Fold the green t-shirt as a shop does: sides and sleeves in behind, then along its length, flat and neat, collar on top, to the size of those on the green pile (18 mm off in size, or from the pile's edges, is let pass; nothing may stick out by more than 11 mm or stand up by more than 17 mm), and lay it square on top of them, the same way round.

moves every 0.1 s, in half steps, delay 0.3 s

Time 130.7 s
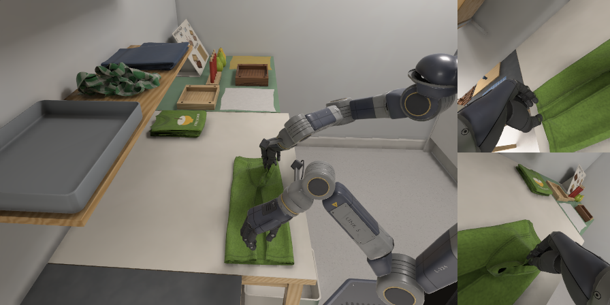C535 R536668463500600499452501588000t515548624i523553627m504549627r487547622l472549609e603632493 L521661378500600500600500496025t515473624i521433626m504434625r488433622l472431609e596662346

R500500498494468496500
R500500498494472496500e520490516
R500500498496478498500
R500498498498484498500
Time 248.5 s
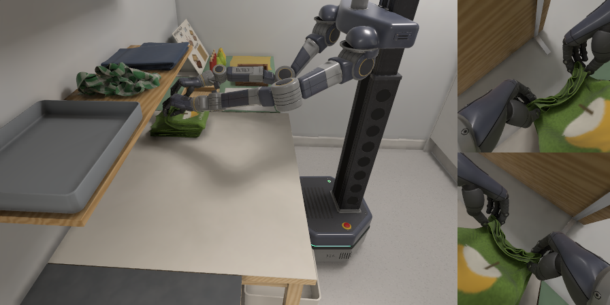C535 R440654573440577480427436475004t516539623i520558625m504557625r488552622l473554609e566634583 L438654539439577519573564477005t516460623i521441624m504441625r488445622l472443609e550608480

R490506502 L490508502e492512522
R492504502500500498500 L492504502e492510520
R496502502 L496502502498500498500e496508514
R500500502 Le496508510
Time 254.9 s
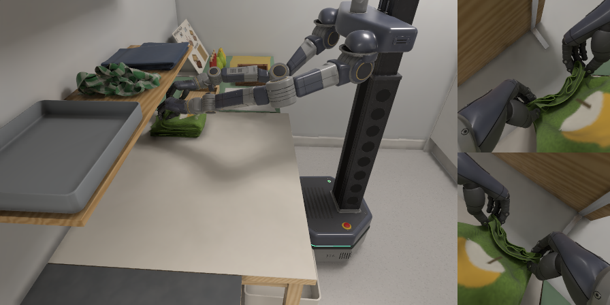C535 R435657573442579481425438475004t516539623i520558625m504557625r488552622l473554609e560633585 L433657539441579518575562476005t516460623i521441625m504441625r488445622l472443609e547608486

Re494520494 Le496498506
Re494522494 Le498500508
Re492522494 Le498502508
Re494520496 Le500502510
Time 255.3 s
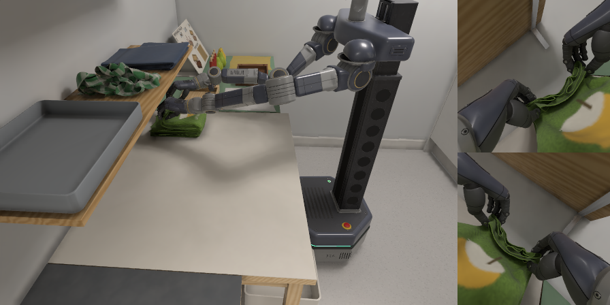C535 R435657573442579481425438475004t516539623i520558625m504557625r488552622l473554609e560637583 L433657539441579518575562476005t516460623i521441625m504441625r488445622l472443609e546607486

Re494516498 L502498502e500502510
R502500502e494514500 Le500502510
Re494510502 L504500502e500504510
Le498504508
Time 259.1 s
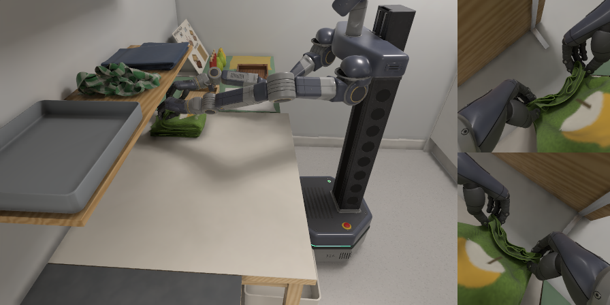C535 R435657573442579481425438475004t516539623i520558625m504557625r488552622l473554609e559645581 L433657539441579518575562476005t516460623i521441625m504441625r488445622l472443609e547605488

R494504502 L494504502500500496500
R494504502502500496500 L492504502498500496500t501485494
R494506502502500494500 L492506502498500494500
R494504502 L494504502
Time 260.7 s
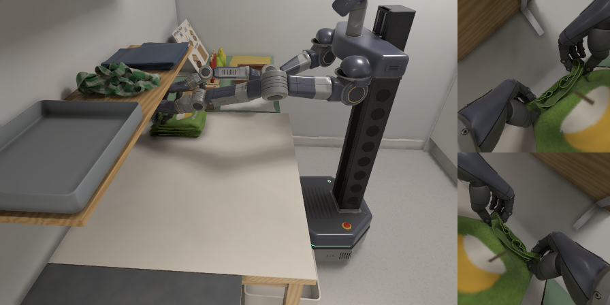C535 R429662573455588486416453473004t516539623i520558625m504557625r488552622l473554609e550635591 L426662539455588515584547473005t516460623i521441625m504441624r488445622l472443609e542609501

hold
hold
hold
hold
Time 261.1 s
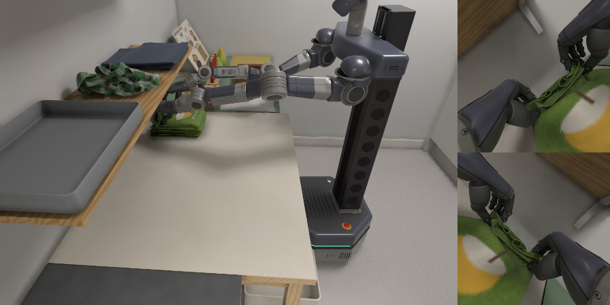C535 R428662573457589487415455473004t516539623i520558625m504557625r488552622l473554609e549634592 L426663539457589514585545473004t517460623i521440625m504441624r488445622l472443609e542609502

hold
L502498502
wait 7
Rt501512496i500492498m500498499r500502500l499502500 Lt500490496i500507498m501502499r500498500l500499500
Rt500501499i500499499m500502500r500507500l499507500 Lt499501499i500502499m500499500r500495500l500495500
Rt499493501i501504500m500505501r500510500l499510500 Lt499508501i500497500m500497500r500492500l500492500
Rt499492501i500505500m500505501r500509500 Lt498510502m500497501
Rt498492501i500504500m500504500l501505500 Lt498509502i500497501
Rt498493501 Lt498507501
Rt498493501 Lt499506501
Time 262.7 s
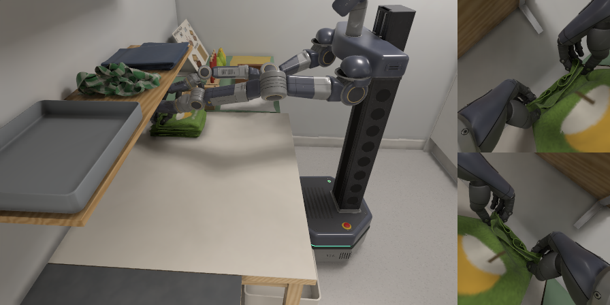C535 R428663574457589487415455473008t516537623i521560625m504560625r488559622l472561609e549634592 L426663539457589514585545473009t516463623i521439625m504439625r488440622l472438609e542609502

Rt499491501i500502500m500502500r500502500l500503500 Lt499508501i500498500m500498500r500497500l500498500
Rt499491500i500501500 L504498502500500502500e500516494
R502498500498500504500t499490500i500502500m500503500r500503500l500503500 L502498502502500504500t499508501i500498500m500497500r500497500l501497500e496520494
R500498500496500506500t499491501 L498498500502500506500e500520496
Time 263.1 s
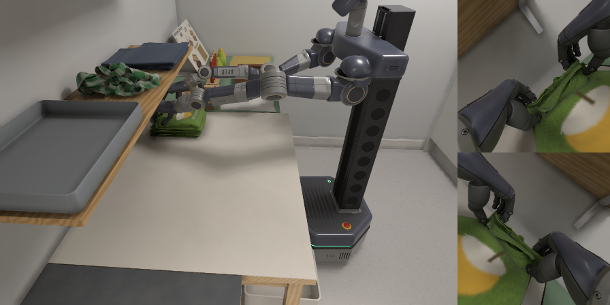C535 R428662574457589487415455473017t515532624i521564625m504564625r488564622l473565609e549634592 L426662539457589514585545473018t515469624i521436626m504437626r488437622l472434609e542609502

R498498500496500508500t500491501i500503500m500503500r500503500l500503500 L498494502502500508500t499508501i500498500m500497500r500498500l500497500e498520496
R498496500498500512500t500492501 L498494504504500510500t499507500i500498500r500498500
R498496498498500514500t500491501i500503500m500503500r500503500l500503500 L496494504504500512500i500498500r500498500l500498500
R496496498496500514500 L494494504504500512500t500505499i500497499m500498499r500497500l500497500
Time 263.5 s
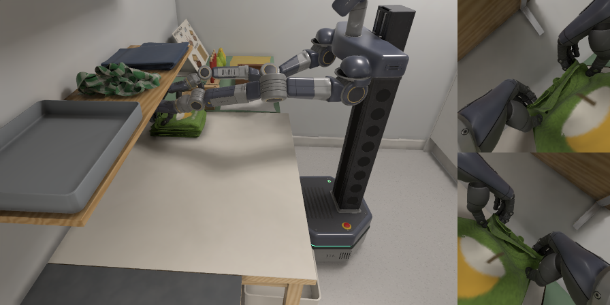C535 R428662573455588485416452474026t514526624i521566625m504567625r488567622l473569609e550634592 L425662539454588515584548473026t515474625i521434626m504434626r488433622l473432609e542611501

R494496498494502512500t500494500i500503500m500503500r500503500l500503500 L494494504504500512500t500504499i500497499m500497499r500497500l500497500
R494496500496502512500 L494494504504500512500i500497500m500497500r500497500l500497500
R496496500496500514500t501496500i500503500m500503500r500504500l500504500 L494492504504500512500t500503500i500496501m500496501r500496500l500496500
R496496500496500516500t501498500 L496492504504500512500i500497500m500497500
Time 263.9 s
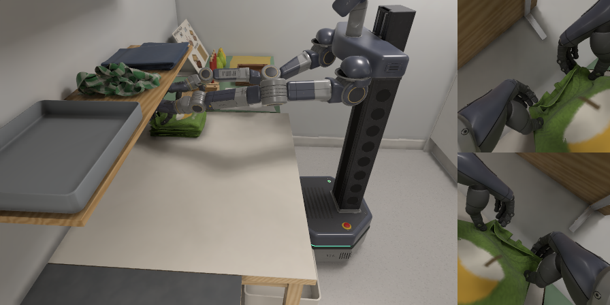C535 R426660573446582483421443476037t514518625i521570625m504570625r488570622l473572609e551637590 L423660540447583517579556475035t514481624i521431625m504431625r488430622l472428609e542616498

R496494500496502514500t501497500i500504500m500504500r500504500l500504500 L498492504504500514500t500503500i500496500m500496500r500496500l500496500
R496494500496502514500t501499500 L498490504504500514500t501502500
R496492500496502514500t501498500i500504500m500504500r500503500l500504500 L498492502504500514500t501503500i500496500m500496500r500497500l500496500
R496492502496502514500 L498490504506500514500
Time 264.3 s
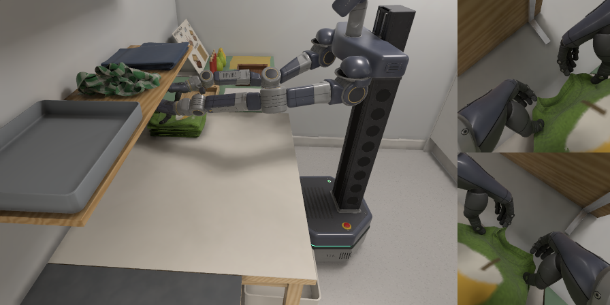C535 R424659573439577481426436478043t515515624i521573625m504573625r488574622l472576609e551638590 L421659541441578519574562476042t514484624i521427626m504427625r488426622l472424609e542621497

R496492502496500514500i500502500r500502500 L498492502506500512500t500499500r500498500
R498494502496500512500t500499500 L500492502504500512500m500499500
R500492502496502512500t499500500 L502492500502500512500
R502492502498502510500t499501500 L502492498502500508500
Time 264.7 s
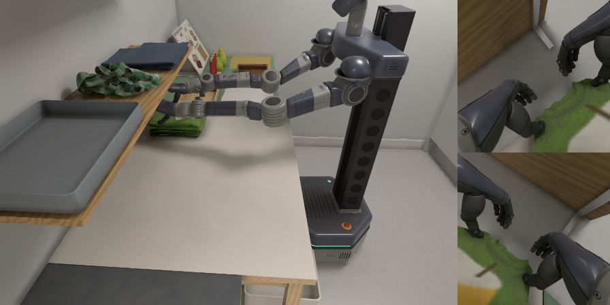C535 R422658572432570480432429481049t516513624i521577625m504577625r487577622l472580609e552641591 L419658541433571522568570478049t515487624i521423625m504423625r488423622l472420609e544634497

L504494500502500506500
R506494502498500502500t500502500
R506494502498500502500
R506496502
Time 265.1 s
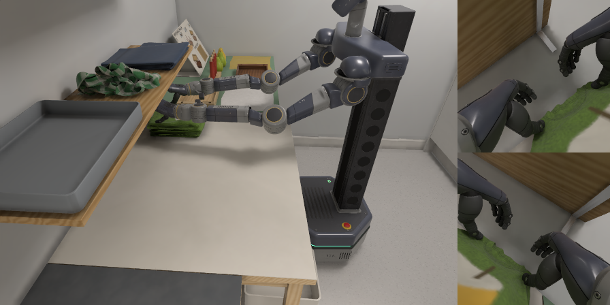C535 R421657572426564479438423483050t515513624i521578625m504578625r487578622l472580609e551643594 L418657541428566523562575480049t515485624i521422625m504422625r488422622l472419609e545643502

hold
hold
hold
hold
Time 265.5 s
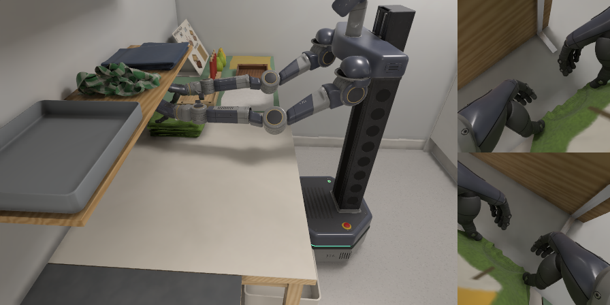C535 R421657572425563479439422483049t515515624i521578625m504578625r487578622l472580609e551643594 L418657541427565523561576480049t515485624i521422625m504422625r488422622l472419609e546645503

hold
L506494500
hold
L506496500
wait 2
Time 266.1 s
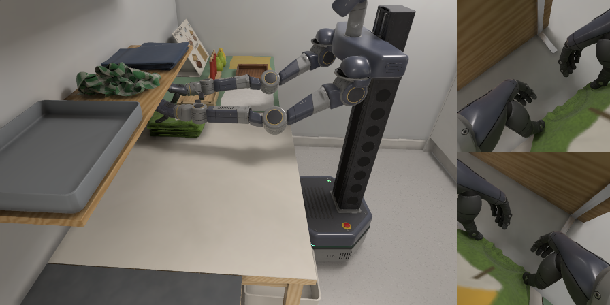C535 R421657572425563479439422483048t515515624i521578625m504578625r487578622l472580609e551643594 L418656541427564523561576480049t515485624i521422625m504422625r488422622l472419609e546645502

R506492502 L506492500
R506488502 L506488500
R508482500502500498500 L506482500500498498500
R508478500502500496500 L508478502500498496500
R510474500502500496500 L508474504498500496500
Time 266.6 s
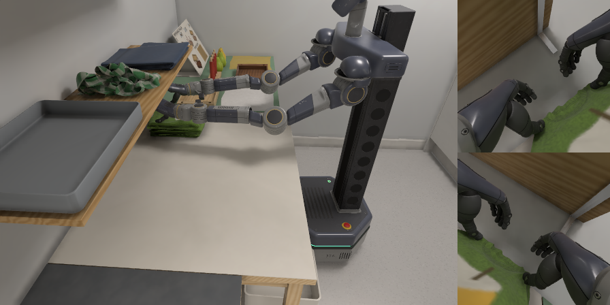C535 R420656573425563479439422483048t515515624i521578625m504578625r487578622l472580609e551643594 L418656541427564523561576480049t515485624i521422625m504422625r488422622l472419609e546644502

R512472502502500496500m500501500r500501500l500501500 L510474502498500496500i500499500r500499500l500499500
R512474502502500494500 L512474504498500494500
R512478502502500492500i500501500r500501500 L514478498498500492500m500499500
R514478502502500490500 L514478498496500490500
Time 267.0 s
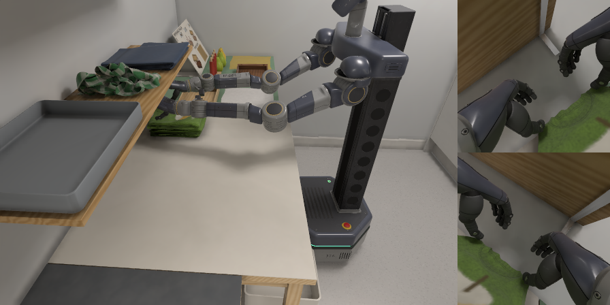C535 R421652572427565480437424482048t515515624i521578625m504578625r487578622l472581609e552642592 L418652541429566522563575480049t515485624i521422625m504422625r488422622l472419609e545637497

R516478504502500490500t500499500i500501500m500501500r500501500l500501500 L516480496496500490500t500501500i500499500m500499500r500499500l500499500
R518480506502500490500 L518480496496500492500
R520482504502500490500i500501500r500501500 L520484494496500492500m500499500
R522482504504502492500 L522484494496500492500
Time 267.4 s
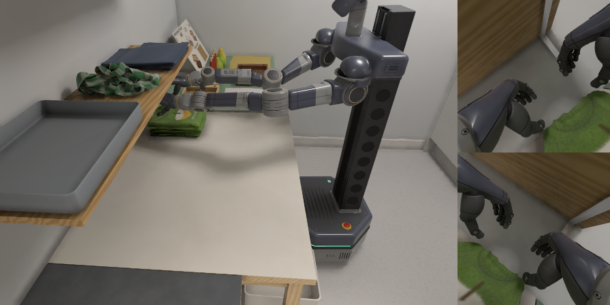C535 R424648573431570481433429481049t515515624i521579625m504579625r487579622l472581609e553638587 L420648541433571521568571479049t515485624i521421625m504421625r488421622l472419609e543621493

R524484504504500492500 L522484494498500492500i500499500r500499500
R524486506502500492500 L522486494498500492500
R522488506502500492500 L520488494496500492500
R516492504502500494500 L518492496
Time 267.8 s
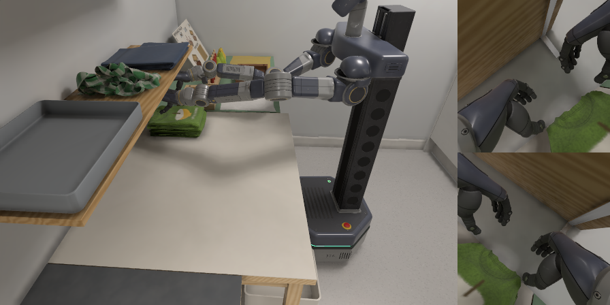C535 R428645573436575483428434480051t515514624i521580625m504580625r487580622l472582609e555636583 L425645539437575520572566478051t515486624i521421625m504420625r488420622l472418609e545606493

R512494504e502490494 L514494498498500496500
R508496502500500498500e500492498
Re500496502
hold
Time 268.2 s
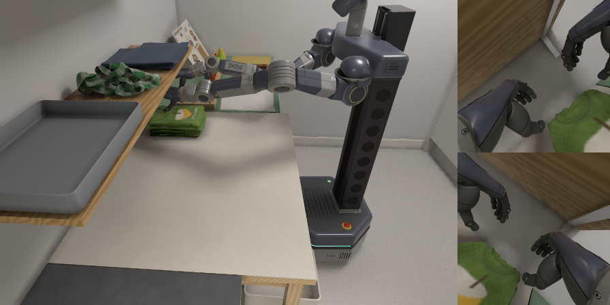C535 R432643574440578484425438479051t515514624i521580625m504580625r487580622l472582609e556635580 L428643537440578518575562477051t515486624i521420625m504420625r488419622l472418609e547598493

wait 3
L502498502
hold
L502498504
hold
hold
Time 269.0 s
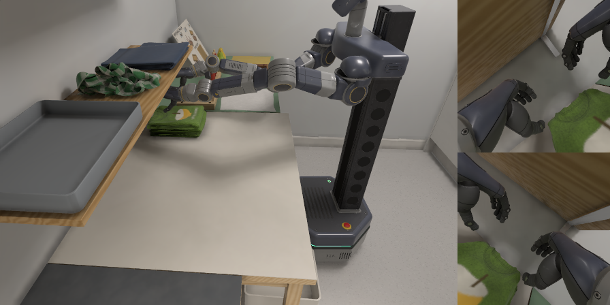C535 R432643574441579484424439479051t515514624i521580625m504580625r487580622l472582609e557634579 L428643537441579518575561477051t515486624i521420625m504420625r488419622l472418609e547596493

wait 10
Le496518494
Le496520492
Le496522490
Le496526486
Le496534478
Le496544472
Le496556466
Le499566462
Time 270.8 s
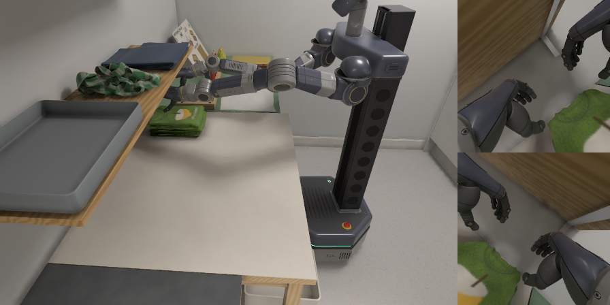C535 R432643574441579484424439479051t515514624i521580625m504580625r487580622l472582609e557634579 L428643537441579518575561477051t515486624i521420625m504420625r488419622l472418609e547596493

Le497574464
L500494492e498570472
Le498556486
Le498552494
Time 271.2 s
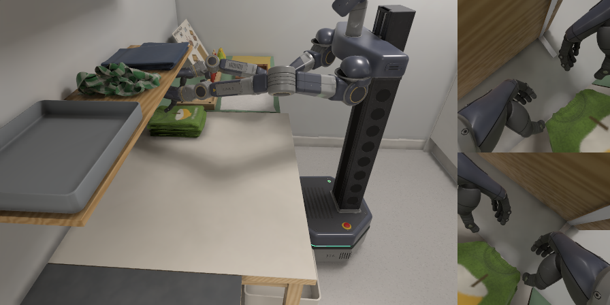C535 R432643574441579484424439479051t515514624i521580625m504580625r487580622l472582609e557634579 L429643539442580519576561475051t515486624i521420625m504420625r488419622l472418609e547602489

Le500554496
Re498500504 Le498554502
Le500550506
Le496552514
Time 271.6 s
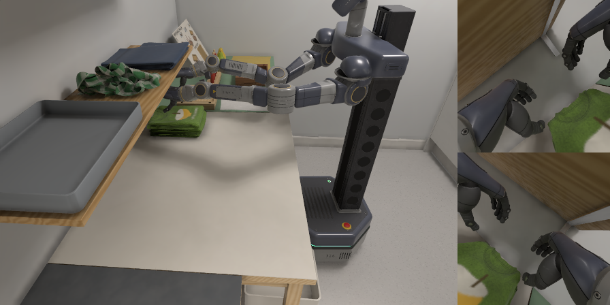C535 R432643574441579484424439479051t515514624i521580625m504580625r487580622l472582609e557634579 L428643537441579518575561477051t515486624i521420625m504420625r488419622l472418609e547618484

Le500552516
Le500550520
Le500546524
R504498502 L506498502e500540522
